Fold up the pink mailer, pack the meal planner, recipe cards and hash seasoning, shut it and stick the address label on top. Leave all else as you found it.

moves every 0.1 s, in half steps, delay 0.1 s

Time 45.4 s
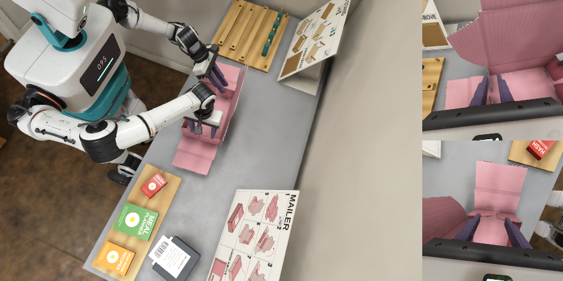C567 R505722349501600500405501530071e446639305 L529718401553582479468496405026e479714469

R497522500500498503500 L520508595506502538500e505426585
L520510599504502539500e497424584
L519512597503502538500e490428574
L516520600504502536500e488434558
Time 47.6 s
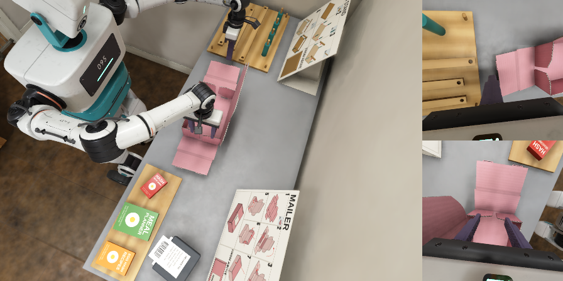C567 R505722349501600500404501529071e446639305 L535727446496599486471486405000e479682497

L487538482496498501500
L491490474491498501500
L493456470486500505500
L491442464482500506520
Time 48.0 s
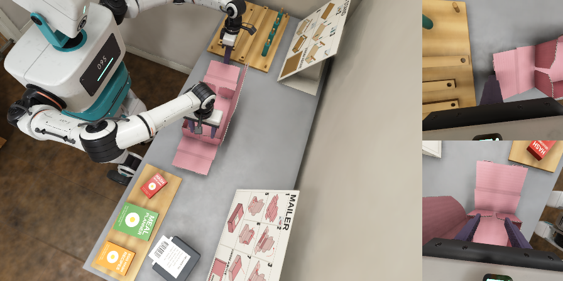C567 R505722349501600500404501529071e446639305 L532731443495598483473482405000e477684498

L490440455479500505500
L488444449478502507500
L487450445478502507500
L487456445479500508540
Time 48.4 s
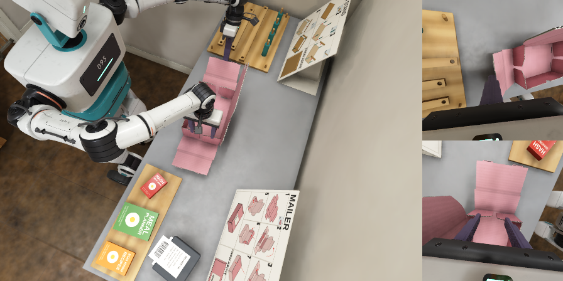C567 R505722349501600500404501529071e446639305 L529718434491594468473467410006e479682497

L486472443476500508500
L486490441474500509500
L485512442476500508500
L486526443478500507500
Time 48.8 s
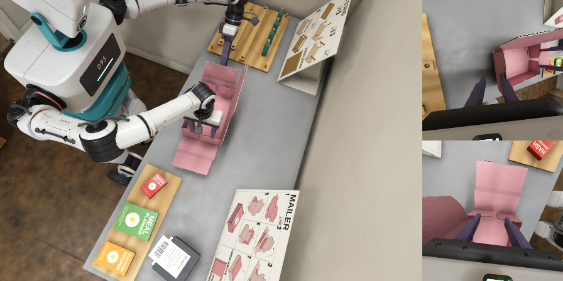C567 R505722349501600500404501529071e446639305 L526713422486586452476450417040e480684495

L488530449482500506500
L490532455486500505500
L492526461491500501500
L491520464
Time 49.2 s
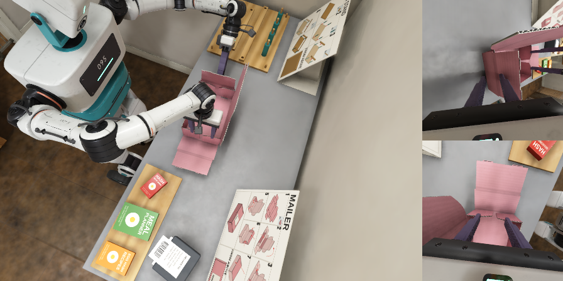C567 R505722349501600500404501529071e446639305 L523719411483579441478439424040e478689494

L492514469
L492514469501500502500
L493514470
L493516470503500500500
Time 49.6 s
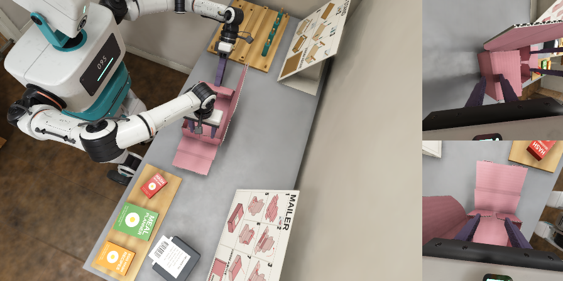C567 R505722349501600500404501529071e446639305 L521721406483579441478438425039e479692493

L496524478510500497500
L499528488518500494500
L499532496529500492500
L500536497536500491500
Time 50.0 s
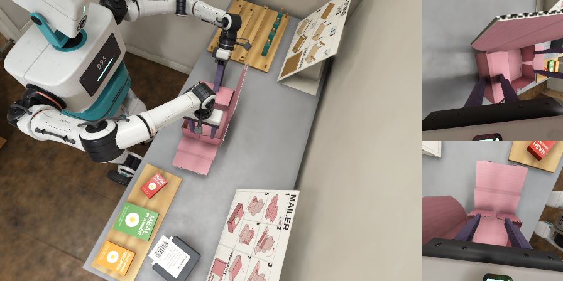C567 R505722349501600500404501529071e446639305 L520725402486584448476446419041e481692490

L500550497540500490500
L500564497543500491500
L502564503545500490500
L503538500541500488487
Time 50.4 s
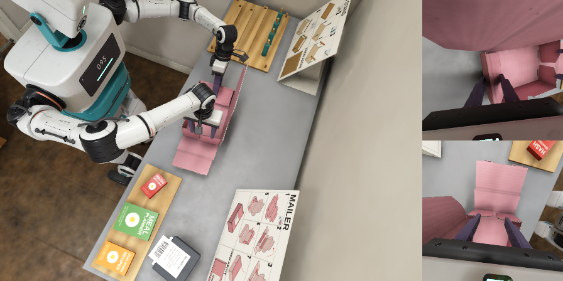C567 R505722349501600500404501529071e446639305 L520733401492596472473471408041e486691482

L502528499539500489500
L503520500535500490477e524476455
L505510506521498495500e516470481
L502506503506500498490e506480501
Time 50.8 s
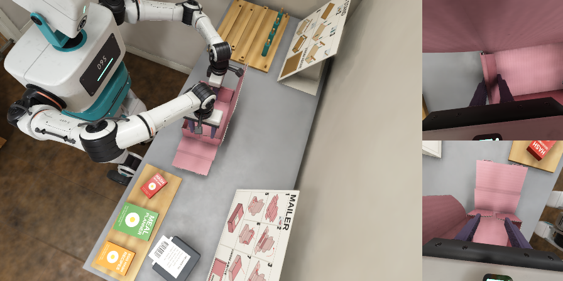C567 R505722349501600500404501529071e446639305 L520737402500600499472499404027e492688471

L503504508500500500490
L504502509501500502490
L505502511503500500490
L505500511504500499490
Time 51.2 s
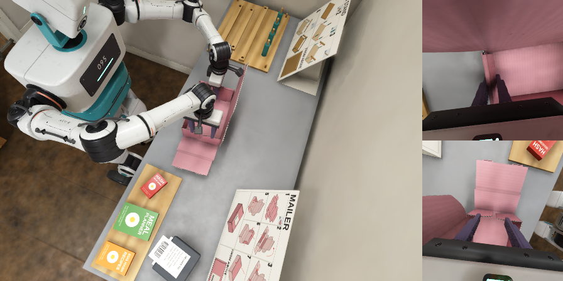C567 R505722349501600500404501529071e446639305 L520737403500600499472499404020e492685472

L504500509503500500491
L504502505
L503502500500500500497
L503502500502500499495
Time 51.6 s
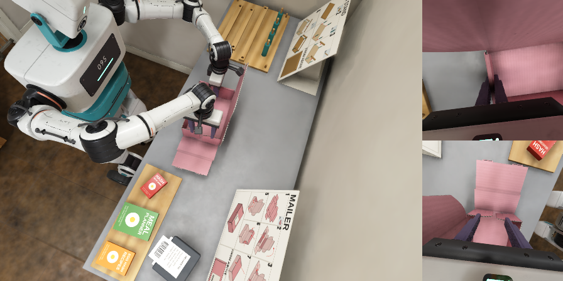C567 R505722349501600500404501529071e446639305 L521737405500600499472499404010e492685472

L503502500500500500495
L503504500500500500506
L503510500
L503516500
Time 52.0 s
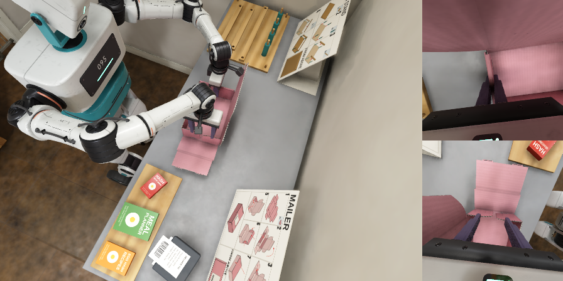C567 R505722349501600500404501529071e446639305 L521737405500600500472500404009e492685472

L503522500
L501526502
L500526500
L500522500
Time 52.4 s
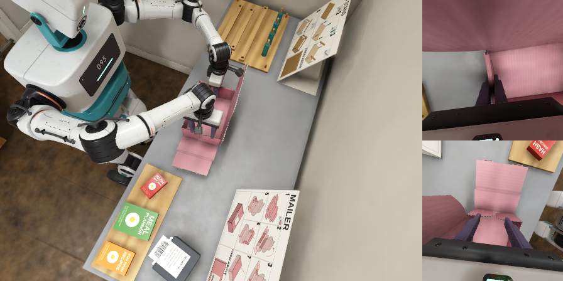C567 R505722349501600500404501529071e446639305 L521738405501600500472500404010e492686473

hold
L500514500501500502531
hold
hold
hold
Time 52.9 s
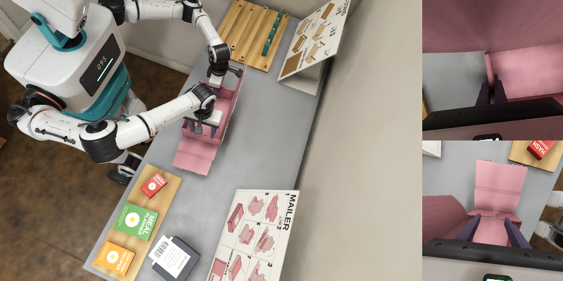C567 R505722349501600500404501529070e446639305 L521739405501600500472500404010e492686472

hold
hold
L499506491
L499486491
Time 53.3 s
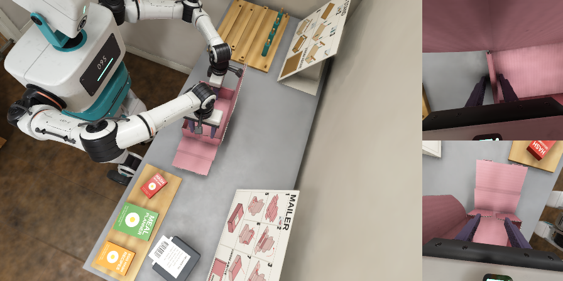C567 R505722349501600500404501529070e446639305 L521740406501600501472501404039e492686473

L500464493e508472497
L502446496e508458501
L503442500e508450504
L504432509e505436511
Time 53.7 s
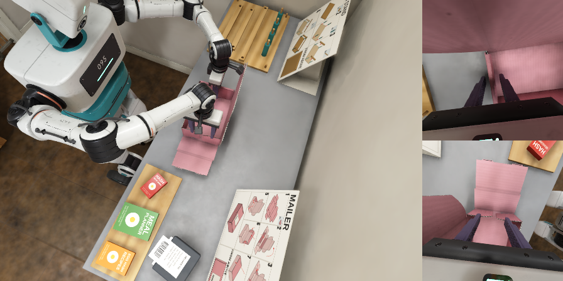C567 R505722349501600500404501529070e446639305 L521731405501600500472500404041e493678472

L507424517e502434513
L509452523
L509492523
L506516515
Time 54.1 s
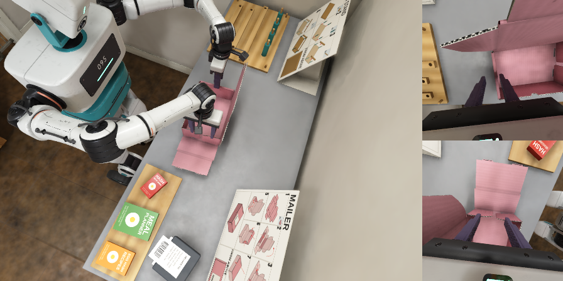C567 R505722349501600500404501529070e446639305 L522719408501600500472500404041e493669475

L504522505
L502526499
L502532499
L503538500501500502500
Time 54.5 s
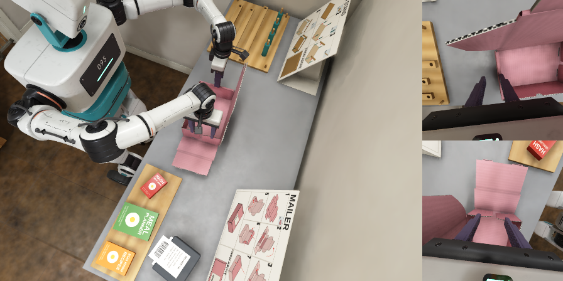C567 R505722349501600500404501529070e446639305 L522721410501600499472500404040e492670477

L504544502
L502544503
hold
hold
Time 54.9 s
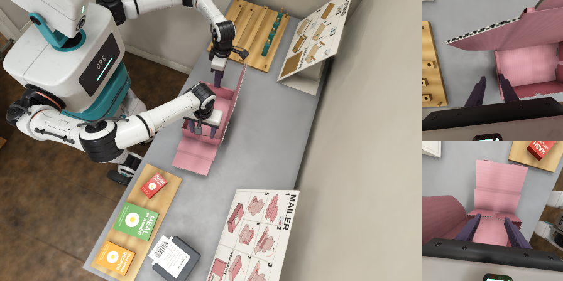C567 R505722349501600500404501529070e446639305 L522721410500600497472497404040e492671478

R491486491500492503460 L502534503
R485456483500484503460 L502526503
R491460477500474497460 L501524502
R492488471500466497460e479490468
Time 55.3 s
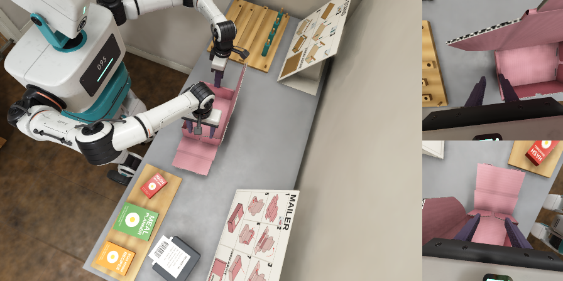C567 R503718347500600500403500524069e444637303 L522721410500600497472497404040e492671478

R495504466502464499460e481498467
R494510465502466499470
R492514466502466499500
R494512468502464499500
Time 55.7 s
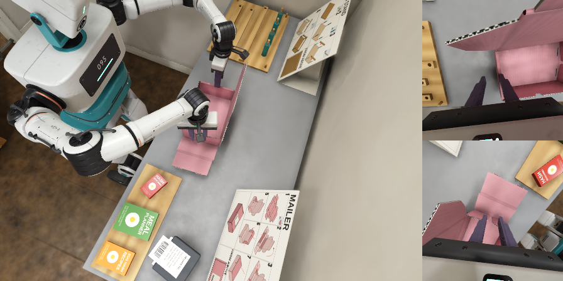C567 R501716340503600502400503498027e440636295 L522721410500600498472498404040e492671478

R494512468503464498500
R494512468502464496500
R492512466500464497500
R492512466502466499500
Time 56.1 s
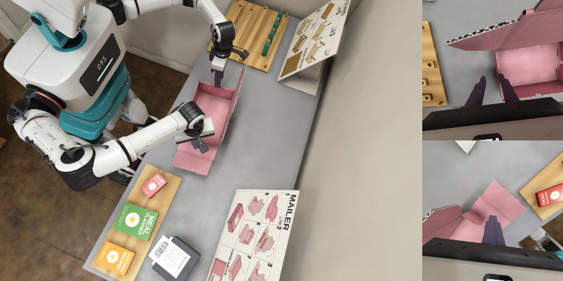C567 R499719333505600504405506470000e435639288 L522721410500600498472498404040e492671478

R494512468502466499500
R494512468500464497500
R494512468500464497500
R492512466502464499500
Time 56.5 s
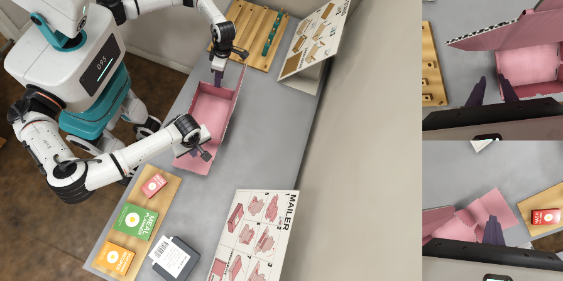C567 R497721326505600507416508446000e431643281 L522721410500600498472498404040e492671478

R492512466502466499500e479508478
R494512468500466497500
R494510468502464496500
R492512466503464498500
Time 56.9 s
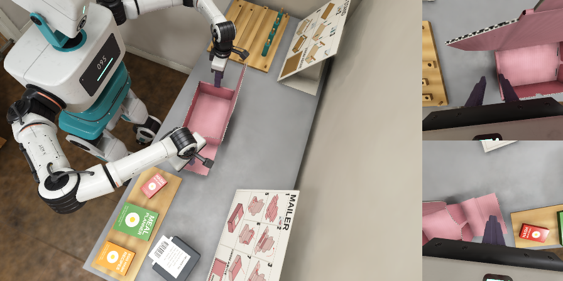C567 R495723318505599509434510425000e426645276 L522721410500600498472498404040e492671478

R492512466502464499500
R494512468500464497500
R492512466500466497500
R492510469502468499500
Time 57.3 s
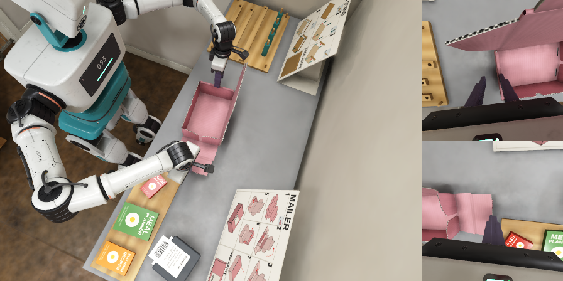C567 R493725311505599512458513410000e422649271 L522721410500600498472498404040e492671478

R496506481500480500500
hold
hold
R503502500500500500500
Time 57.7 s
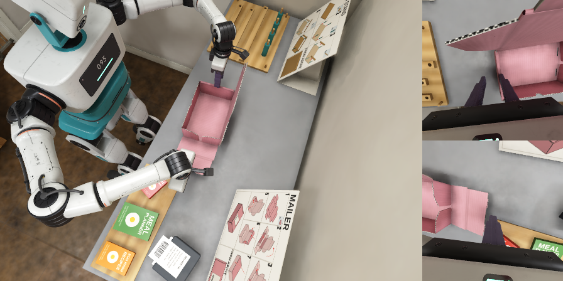C567 R491726306504599513472514405000e420651269 L522721410500600498472498404040e492671478

hold
R505516504
R507540510
R509538516503500500500
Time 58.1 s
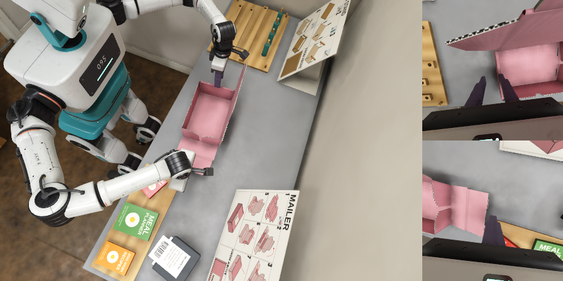C567 R491728307504599513472514405000e420651270 L522721410500600498472498404040e492671478

R509508523506500498500
R511474529510500497500e498492501
R512454531516500495500e494486499
R514448539521500495520
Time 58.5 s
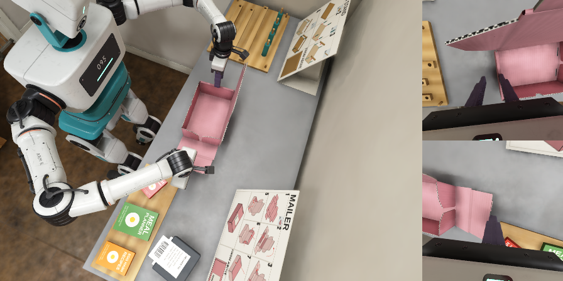C567 R493727312505598519472520406000e421653270 L522721410500600498472498404040e492671478

R516450545521500495500
R517454547521500495500
R517458547522500493500
R517470550524500492539
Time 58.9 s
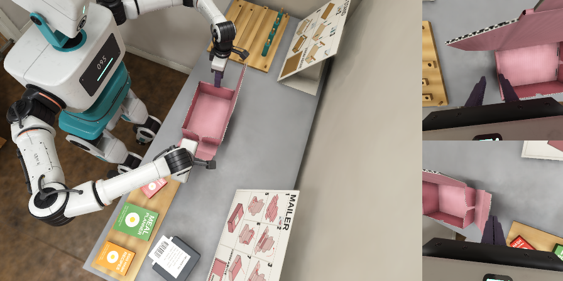C567 R496716321510594534474535410012e420651270 L522721410500600498472498404040e492671478

R519486556524500492500
R519502560525500494500
R520518557525500494500
R518530551521500495500e508528501
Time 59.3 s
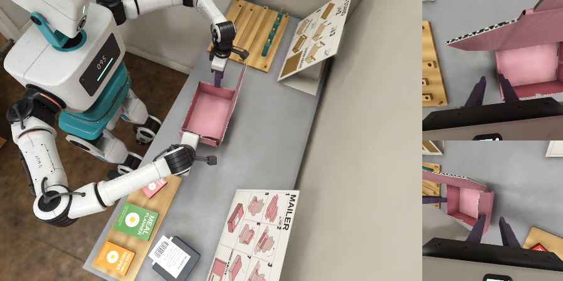C567 R499714333515585550476553418039e420655269 L522721410500600498472498404040e492671478

R516534545516500495500
R515530541510500497500
R513522535
R514516532
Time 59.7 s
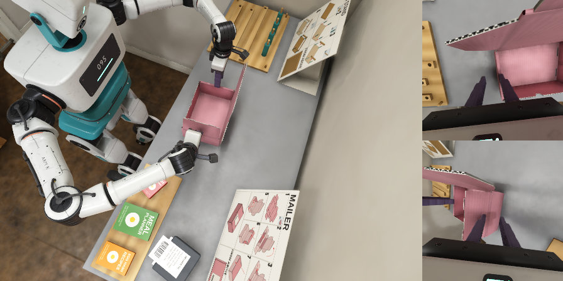C567 R502720343517579559478562424039e423661270 L522721410500600498472498404040e492671478

R512516531
R511516529
R510514527
R509518523496500501500
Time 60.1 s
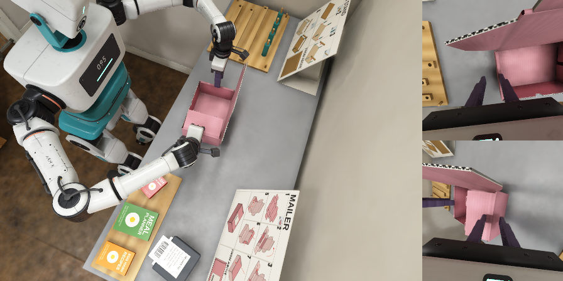C567 R504722348517579559478562424038e426662272 L522721410500600498472499404040e492671478

R506526515485500503500
R503532508476500508500
R502532503468500511500
R503536500464500512500e546460553
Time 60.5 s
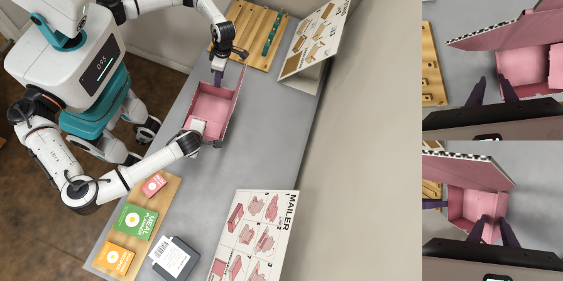C567 R504726351515586549476552418040e431660277 L522721410500600498472498404040e492671478

R503544500461500511500
R502542499461500511500
R502540499459500512500
R503534498459500512488
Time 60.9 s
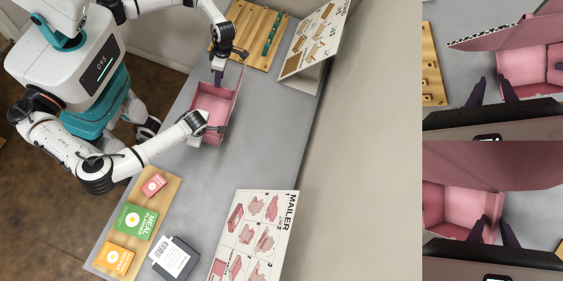C567 R504733352507597524473525407040e441653288 L522721410500600498472498404040e492671478

R503524498461500511500
R502516493471500508477
R502506489
R501500487496500501469
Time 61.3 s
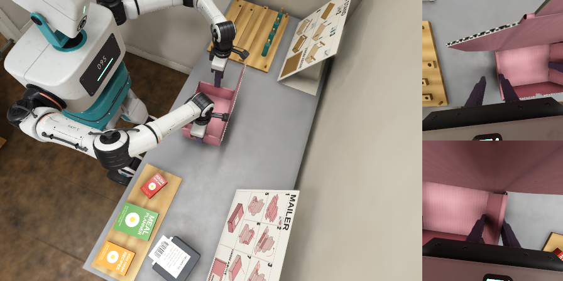C567 R504738351500600501472501404035e449650304 L522721410500600498472498404040e492671478

R500498490
R500500490
R500500490
hold
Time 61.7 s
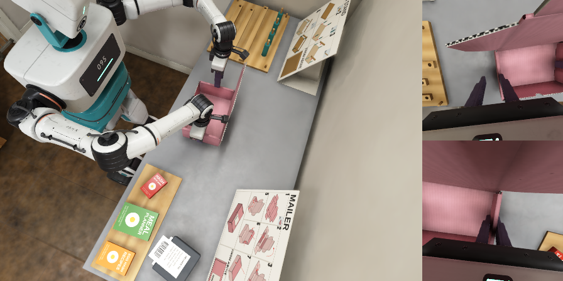C567 R504737349500600500472500404013e448650303 L522721410500600498472498404040e492671478

R503500498
R503500498498500501494
R503500498500500500495
R503500498500500500495
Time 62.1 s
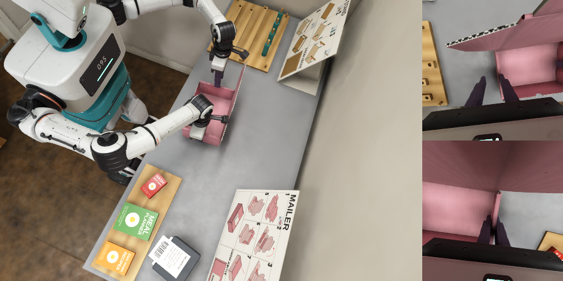C567 R504737349500600500472500404010e448649302 L522721410500600498472498404040e492671478

hold
R503502500
R503510500
R504516502
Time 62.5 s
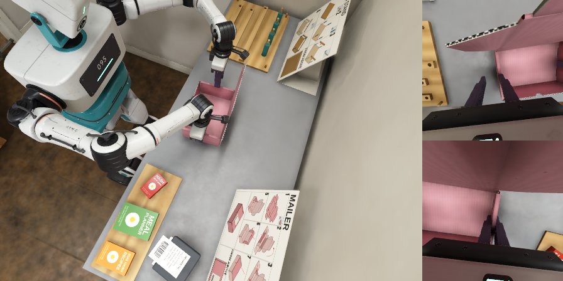C567 R503737348500600500472500404009e448649302 L522721410500600498472498404040e492671478

R504520502500500500506 L502524503
R503524500
R503528500
R501528502
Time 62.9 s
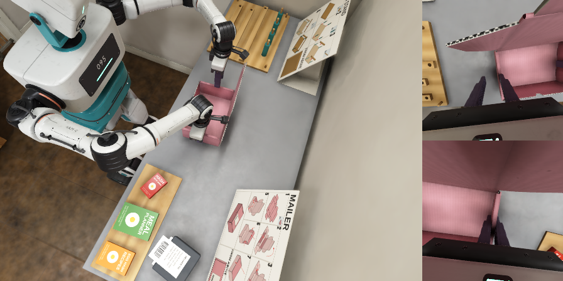C567 R504738348500600500472500404009e448650302 L522721410500600498472498404041e492671477

hold
R501516502501500502530
hold
hold
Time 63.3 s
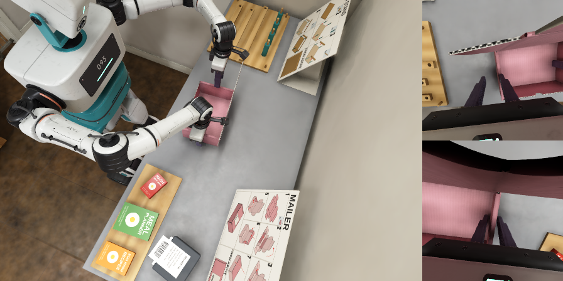C567 R504740348500600500472500404038e448651302 L522721410500600498472498404040e492671478

hold
R502504503
R502484503
R502462503e495472504
R503448500
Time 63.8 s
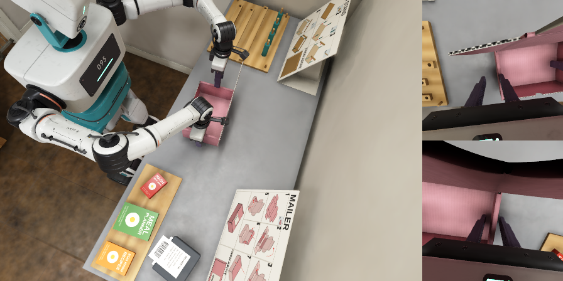C567 R504738349500600500472500404039e448650302 L522721410500600498472498404041e492671478

R502444499
R500432490
R497424482
R495454476
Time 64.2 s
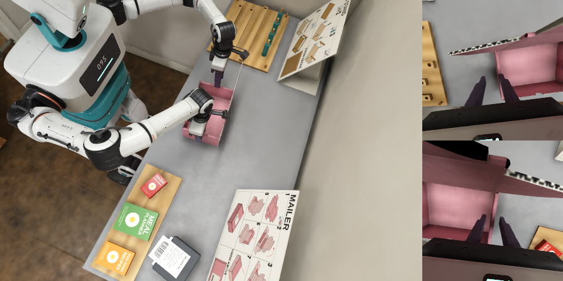C567 R503725348500600500472500404039e446643301 L522721410500600498472498404041e492671478

R494492475
R498516484
R501524494
R503528500
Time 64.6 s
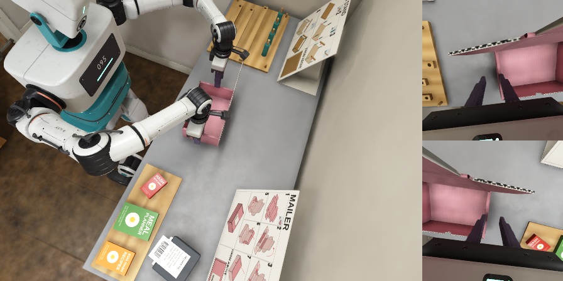C567 R502720343500600500472501404039e443641298 L522721410500600498472498404040e492671478

R503530500
R503538498
R502542496
R502542496
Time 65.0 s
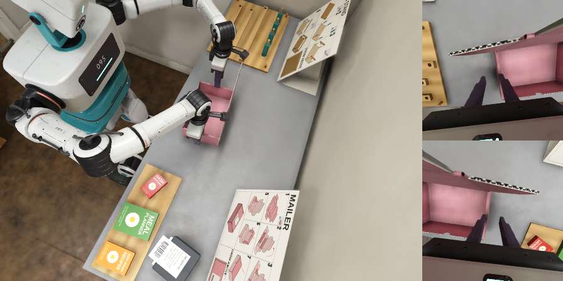C567 R502721343501600502472502404039e443642297 L522721410501600498472498404041e492671477

hold
R502542496
hold
R502536496 L502520503
R502502496 L502494503
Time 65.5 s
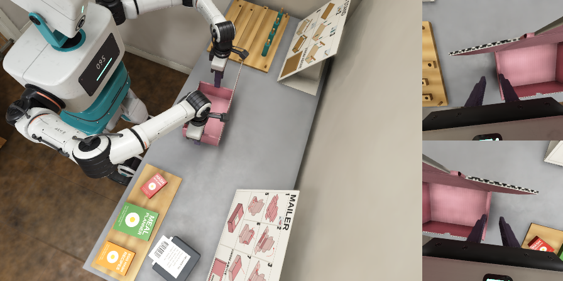C567 R502721343501600503472503404039e443642297 L522721410501600498472498404041e492671478

R499468491495500504540e494474509 L502468506504500502460e502474496
R475460466496500501540 L496454525e495468516
R447474437497500500540 L488458548e481468539
R439490423499502498540 L489466555e475468548
